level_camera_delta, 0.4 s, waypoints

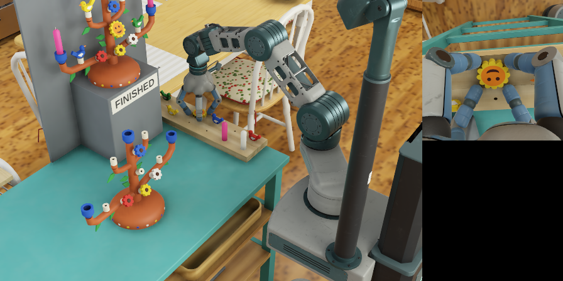R -55 1191 1681, 0 100 0, 3 0 -100, 52, tips 0 -35 158, 36 0 157, 0 36 157, -36 0 157. Base. Camera 2072, -1 62 79, 100 1 0

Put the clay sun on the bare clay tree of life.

R500501500500500500477t500509499i492500499m500490498r508500499 B500500500
